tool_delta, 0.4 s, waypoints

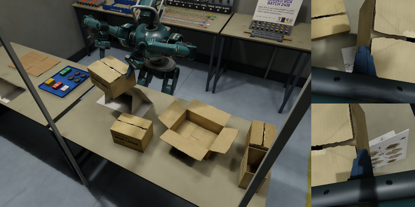R -391 767 1250, -14 90 -41, -74 18 64, 0. L -199 770 1067, -46 87 -16, -62 -19 76, 0. Base. Camera 1170, -3 69 72, 100 4 0

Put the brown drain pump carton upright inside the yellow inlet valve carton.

R499492500504500499501 L500511501497500501501 B501518503
